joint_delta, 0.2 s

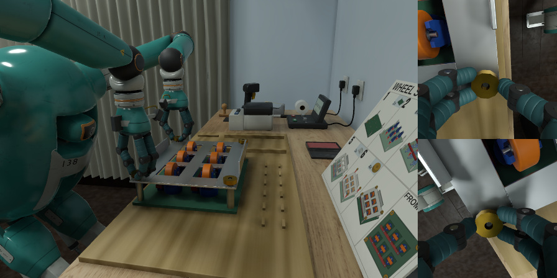R joints 142 70 -103 130 106 -71 108, 392 -136 845, -1 -1 -100, 91 -42 -1, 18, tips 0 -18 144, 12 18 146, -12 16 146. L joints 133 74 -93 132 -77 76 -105, 391 144 846, 1 -1 -100, -99 16 -1, 19, tips 0 18 145, 12 -19 146, -12 -18 146. Torso joints 334. Base. Camera 680 -649 1083, -22 93 -29, 98 22 -4

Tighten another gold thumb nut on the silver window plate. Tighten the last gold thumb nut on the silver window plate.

R525492471496509517799485t500521490i500486494m500484493 L482498520495500515199485t500485494i500513496m500509497 B500500500
